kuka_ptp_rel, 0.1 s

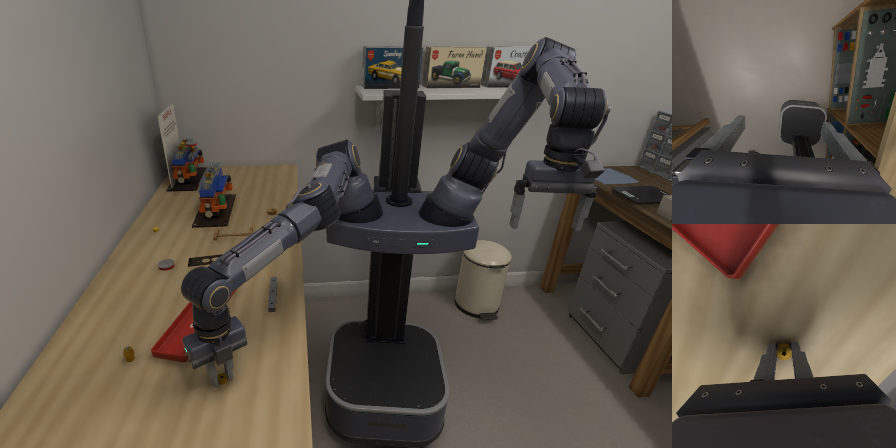R joints 4 87 -89 31 71 80 106, 654 -403 16, 0 0 -100, -64 77 0, 21. L joints -8 22 0 78 -20 83 10, 495 238 321, 0 0 -100, 0 -100 0, 110. Torso joints 572. Base. Camera 1243 -130 697, -88 -6 -47, -7 100 1

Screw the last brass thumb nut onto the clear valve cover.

R: PTP_REL {A1 -1.74, A2 -1.00, A3 0.16, A4 4.10, A5 -0.39, A6 -0.16, A7 -3.71}
R: GRIP(16.6)
